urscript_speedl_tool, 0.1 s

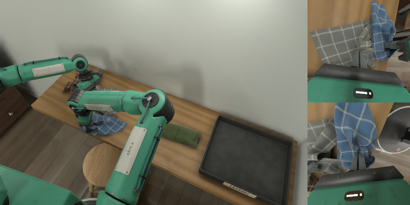R -307 903 540, 1 100 5, -1 5 -100, 3. L -297 879 676, 25 90 -34, -46 -20 -87, 2. Base. Camera 927, 0 80 60, 100 0 0

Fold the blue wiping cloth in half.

speedl(in_tool([-0.002, 0.010, 0.000, 0.00, 0.00, 0.00]), a=5) # right
rq_move(255) # right
speedl(in_tool([0.000, 0.000, 0.000, 0.00, 0.00, 0.00]), a=5) # left
rq_move(255) # left
set_base([0.000, 0.000, 0.00])
